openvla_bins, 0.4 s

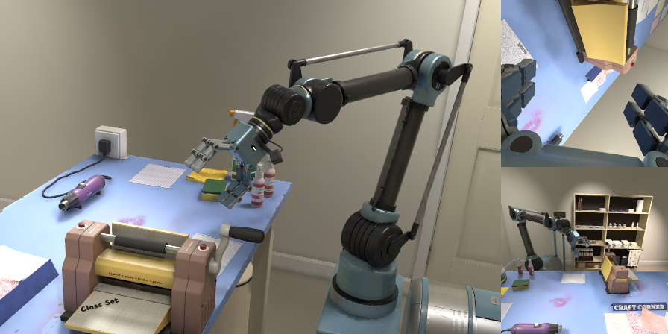R -94 43 1289, -66 72 -20, -47 -61 -64, 120. Camera 709, 7 -93 -36

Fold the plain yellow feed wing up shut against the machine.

done
